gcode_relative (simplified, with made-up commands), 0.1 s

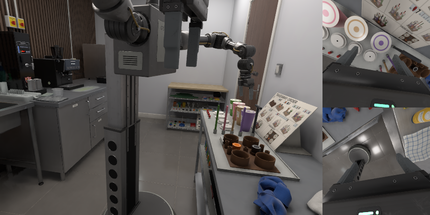R 371 -512 461, 0 0 -100, 0 -100 0, 110. L 536 464 247, 17 10 -98, 51 -86 0, 100. Base. Camera 462 -822 463, -37 89 -27, 92 39 5

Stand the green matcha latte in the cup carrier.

T2 G91 G1 X-4.8 Y23.6 Z-2.9 A0.4 B-0.7 C1.2 S100.2
